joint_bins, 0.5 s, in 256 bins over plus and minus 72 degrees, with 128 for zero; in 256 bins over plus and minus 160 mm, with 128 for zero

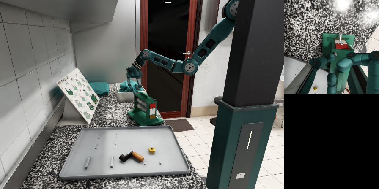R joints -64 27 83 12 -71 164, 285 476 1005, -1 1 -100, -16 -99 -1, 10, tips 0 0 153, 17 10 113, -17 10 113. Torso joints 832. Base. Camera -769 632 1358, 93 -18 -33, -19 -98 1

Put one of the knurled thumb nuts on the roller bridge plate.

136 137 112 165 108 62 35 128 128 128 128 128 128 128 128 128 128 128 128 128
